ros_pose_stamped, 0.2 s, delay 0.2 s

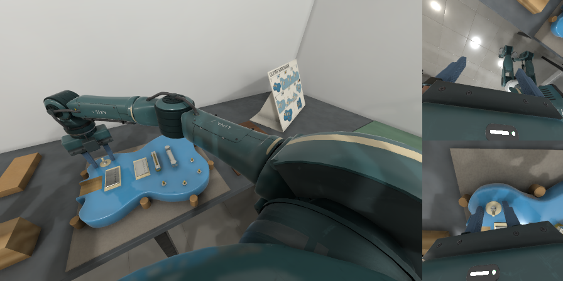R 602 -22 52, 0 1 -100, -3 -100 -1, 42. L 279 369 339, 0 0 -100, 0 -100 0, 110. Base. Head -43 39. Camera 91 -59 424, 56 -53 -63, -69 -73 0
right_pose: {position: {x: 0.6019, y: -0.0223, z: 0.0523}, orientation: {x: -1.000, y: 0.015, z: 0.000, w: 0.005}}
right_gripper: {position: 0.0419}
left_pose: {position: {x: 0.2791, y: 0.3691, z: 0.3387}, orientation: {x: 1.000, y: 0.000, z: 0.000, w: 0.000}}
left_gripper: {position: 0.1100}
base: {forward: 0.0000, left: 0.0000, turn_left: 0.000}
head: {pan: -0.758, tilt: 0.682}

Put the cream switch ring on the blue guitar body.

right_pose: {position: {x: 0.5981, y: -0.0282, z: 0.0752}, orientation: {x: -1.000, y: 0.018, z: 0.000, w: 0.005}}
right_gripper: {position: 0.0302}
left_pose: {position: {x: 0.2793, y: 0.3689, z: 0.3388}, orientation: {x: 1.000, y: 0.000, z: 0.000, w: 0.000}}
base: {forward: 0.0000, left: -0.0001, turn_left: 0.000}
head: {pan: -0.757, tilt: 0.682}
